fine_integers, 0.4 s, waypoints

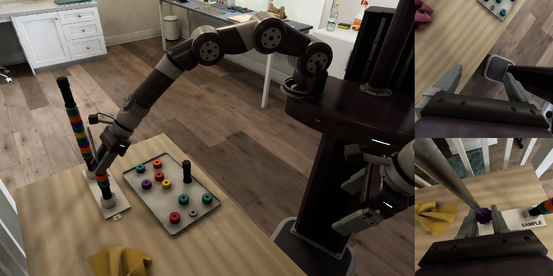R 579 -593 185, 65 -21 -73, -31 -95 -1, 33. L 421 59 327, -5 -40 -92, -98 -16 12, 94. Base. Camera 873 60 763, -63 -49 -60, -61 79 0
57926,-59329,18470,27912,-4449,10972,3339,42075,5938,32693,21387,-17737,3150,9400,0,0,0

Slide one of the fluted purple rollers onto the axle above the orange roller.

57813,-59137,17733,28015,-4473,10881,4439,42043,5972,32698,21379,-17736,3162,9400,-22,-11,0
